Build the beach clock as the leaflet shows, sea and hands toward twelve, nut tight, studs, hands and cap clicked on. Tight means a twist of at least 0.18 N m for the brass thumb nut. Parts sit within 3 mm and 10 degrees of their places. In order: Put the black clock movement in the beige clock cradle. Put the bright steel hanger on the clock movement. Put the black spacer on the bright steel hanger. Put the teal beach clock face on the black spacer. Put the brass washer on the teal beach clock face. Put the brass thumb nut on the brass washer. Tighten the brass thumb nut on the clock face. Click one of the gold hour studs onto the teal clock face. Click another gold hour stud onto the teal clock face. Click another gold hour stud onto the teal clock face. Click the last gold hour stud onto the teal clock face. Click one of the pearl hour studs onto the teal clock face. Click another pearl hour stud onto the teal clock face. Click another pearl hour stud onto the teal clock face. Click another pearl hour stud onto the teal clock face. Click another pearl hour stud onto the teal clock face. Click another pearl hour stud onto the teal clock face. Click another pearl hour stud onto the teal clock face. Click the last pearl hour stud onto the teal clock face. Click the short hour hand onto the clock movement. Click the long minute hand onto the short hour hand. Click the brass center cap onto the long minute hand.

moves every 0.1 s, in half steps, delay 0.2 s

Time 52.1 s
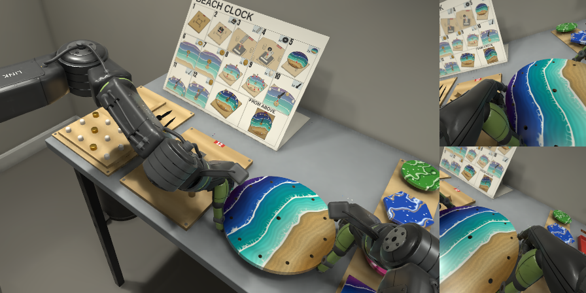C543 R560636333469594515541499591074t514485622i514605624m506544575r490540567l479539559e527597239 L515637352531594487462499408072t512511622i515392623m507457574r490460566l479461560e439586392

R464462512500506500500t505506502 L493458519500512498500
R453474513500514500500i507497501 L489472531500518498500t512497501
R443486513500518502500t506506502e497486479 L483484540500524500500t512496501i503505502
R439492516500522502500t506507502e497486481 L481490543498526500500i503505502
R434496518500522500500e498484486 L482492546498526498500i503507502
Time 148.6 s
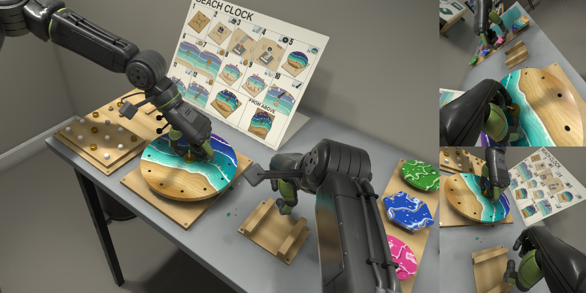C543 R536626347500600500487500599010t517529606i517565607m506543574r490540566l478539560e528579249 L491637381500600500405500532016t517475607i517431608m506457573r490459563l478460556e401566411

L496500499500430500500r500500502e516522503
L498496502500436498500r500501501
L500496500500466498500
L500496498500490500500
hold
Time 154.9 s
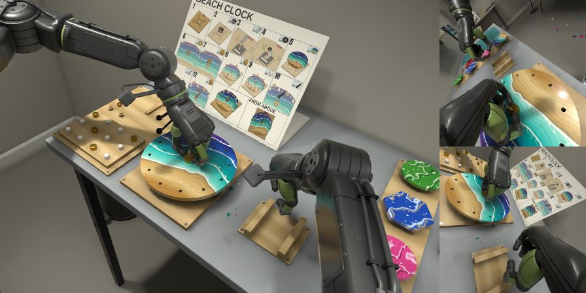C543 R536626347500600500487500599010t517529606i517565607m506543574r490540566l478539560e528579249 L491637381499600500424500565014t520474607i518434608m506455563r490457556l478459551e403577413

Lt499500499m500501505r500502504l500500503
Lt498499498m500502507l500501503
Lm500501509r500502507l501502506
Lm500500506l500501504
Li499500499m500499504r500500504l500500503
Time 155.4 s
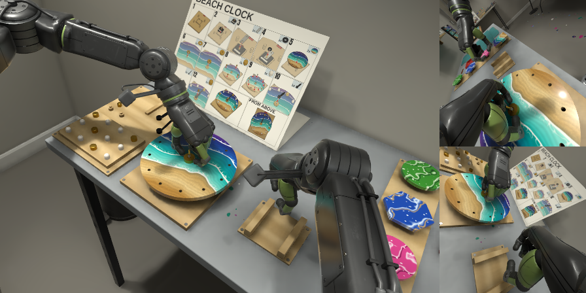C543 R536626347500600500487500599010t517529606i517565607m506543574r490540566l478539560e528579249 L491637381499600500424500565016t518476606i518431608m506457570r490459560l478460554e403577413

Lr500500502l500500502
Lt500499500i500502499m500500502r500500503l501501503
L498490500500502498500t499498500m500500501l501501502
L498476500t500493498i501507498m500500498r500500499l500500499
L491462505500498500500t500497499i500502499m500500499r499500500l500500499
L478452513500492500500t501493498i501506498m500500498r500500498l500500498
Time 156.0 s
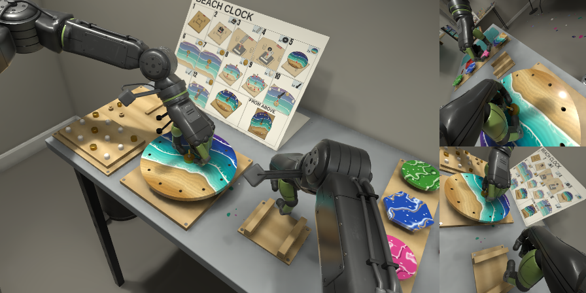C543 R536626347500600500487500599010t517529606i517565607m506543574r490540566l478539560e528579249 L491635381500600500425500566014t517474606i517433607m506457574r490460566l479461560e402577413

L460460524500484500500t500501501i500501501m500500501r500500501l500500501
L439478537500474500500t501497499i501505499m500500499r500500499l500500499e430482509
L428492545500468500500t500503502i499497502m500500502r500500502l500500502
L423496546500466500500t500502501
L423498546500466500500
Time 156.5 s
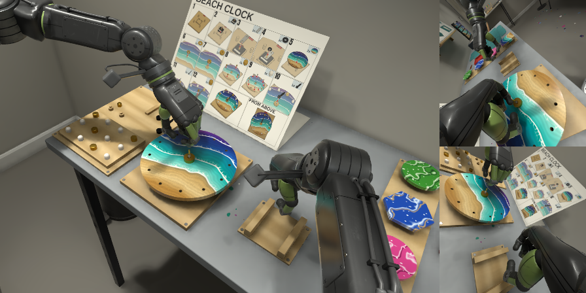C543 R536626347500600500487500599010t517529606i517565607m506543574r490540566l478539560e528579249 L481627387500600500415500553006t518469605i518439606m506457572r490460565l478461558e386572415

L423498546502466502500
L428502543502466502500
L435508540500468502500
L450520530500476500500
L469532517e473510491
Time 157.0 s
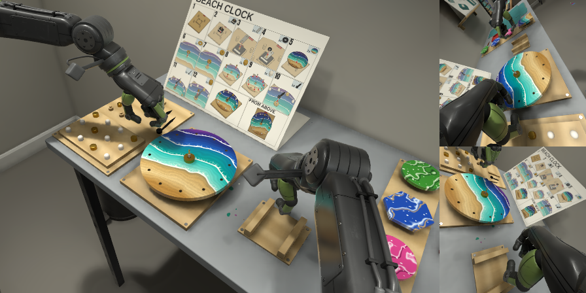C543 R536626347500600500487500599010t517529606i517565607m506543574r490540566l478539560e528579249 L461628400500600500403500523010t518471606i517435608m506457574r490460566l478461560e361576413

L485536506
L496532501
L498522498500498502500
L500508498
hold
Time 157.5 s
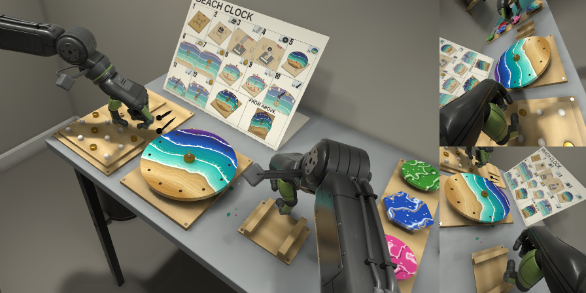C543 R536626347500600500487500599010t517529606i517565607m506543574r490540566l478539560e528579249 L455635403500600500401500516010t518471606i517435608m506457574r490460566l478461560e357579412

hold
L498498498
L499508496
L499518496
L499522496
L499522496
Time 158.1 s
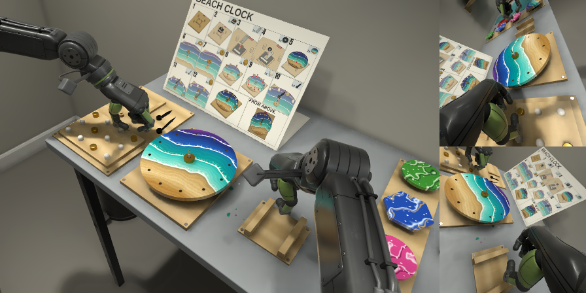C543 R536626347500600500487500599010t517529606i517565607m506543574r490540566l478539560e528579249 L455638403499600500401500515010t518471606i517435608m506457574r490460566l478461560e358579412

L499520496
L498514498
L498508498
hold
hold
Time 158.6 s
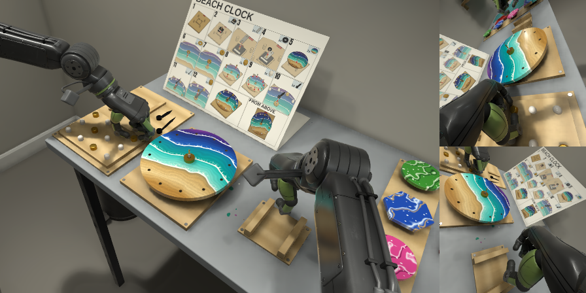C543 R536626347500600500487500599010t517529606i517565607m506543574r490540566l478539560e528579249 L455644403500600500401500515010t518471606i517435608m506457574r490460566l478461560e358581412

Lt500495500i501505500
hold
Li501505500
Lt500499500i501505500
Lt500501499i500502498r500500499l501500499
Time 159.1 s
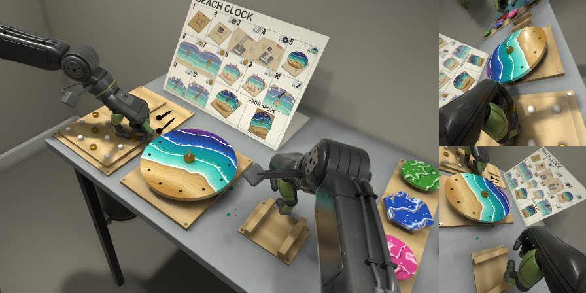C543 R536626347500600500487500599010t517529606i517565607m506543574r490540566l478539560e528579249 L455644403500600500401500515005t518468606i518439608m506457574r490460566l478461560e358581412

Lt500498498i500504497m500500497r500500497l501500497
L498494500
L500480498t501495498i501504499m500500497r500500497l501500497
L502460498m500500497r500500497l501500497
L513436496m500500497r500500497
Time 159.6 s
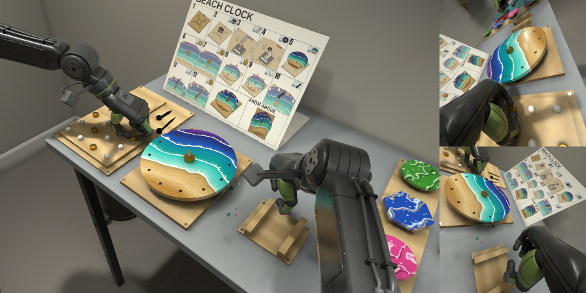C543 R536626347500600500487500599010t517529606i517565607m506543574r490540566l478539560e528579249 L455643403500600500401500515004t518467606i518440607m506457572r490460564l479461557e358581412

L529424497i501505498m500500497r500500497l500500498
L562446494500502500500t500497499m500500497r500500497l500500498e561464512
L593476491e599462514
L607494489m500500497r500499497l500499498e612470510
L607500491e611482502
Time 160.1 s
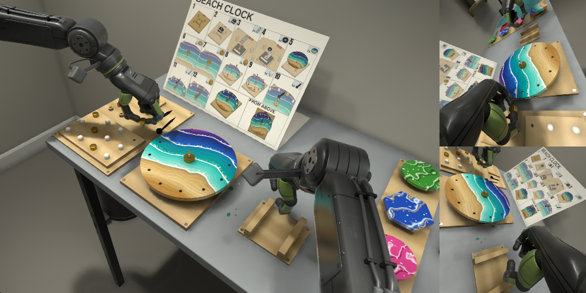C543 R536626347500600500487500599010t517529606i517565607m506543574r490540566l478539560e528578249 L468629402500600500401500516003t518467606i519440608m506456567r490460559l479461553e371573414

L607498489502502498500
L603498491m500499498r499499499l500499499
L599498490
L588500492500500498500
L558510495m500499499r500498499l500499499
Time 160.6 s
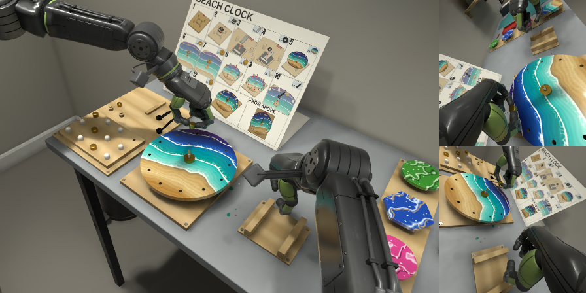C543 R536626347500600500487500599010t517529606i517565607m506543574r490540566l478539560e528579249 L497629400499600500401499517004t518467606i519440608m506456563r490459557l478459551e400571412

L527518498
L506514501
hold
hold
hold
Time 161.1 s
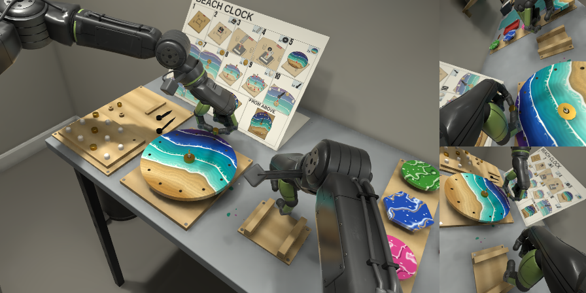C543 R536626347500600500487500599010t517529606i517565607m506543574r490540566l478539560e528579249 L505632400499600500401499517004t518467606i519440608m506455563r490457556l478458551e408573410

L496508497e504498499
L495516495
L496516497
L498514500
hold
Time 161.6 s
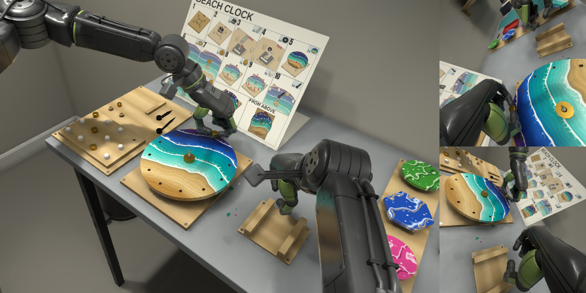C543 R536626347500600500487500599010t517529606i517565607m506543574r490540566l478539560e528579249 L505635400500600500401500517004t518467606i519440608m506455563r490457556l478458550e408573410

hold
L498498498
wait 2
L498500500
L498504500t500498499i500504498
Lt500499500i500502500
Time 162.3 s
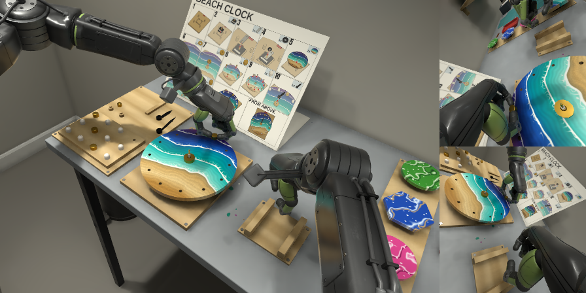C543 R536626347500600500487500599010t517529606i517565607m506543574r490540566l478539560e528579249 L505637400500600500401499517004t518467606i519440608m506455563r490457556l478458550e408574410

Lt500501500i500499500
Lt500504501i500497500
Lt500505501i500496499
hold
Lt500500499i500498500m500501504r500501502l500501501
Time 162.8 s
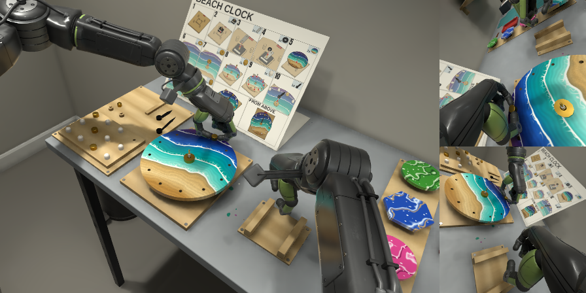C543 R536626347500600500487500599010t517529606i517565607m506543574r490540566l478539560e528579249 L505637400500600500401500517009t518470607i519438608m506455563r490457556l478458550e408575410

Li499499500m500501506r500502506l501502505
L498494498t499499499i499499500r500501504l500502504
L496482497m500500506r500503504l501501506
L490470498m500500505r500502504
L460474497m500501505l501501504
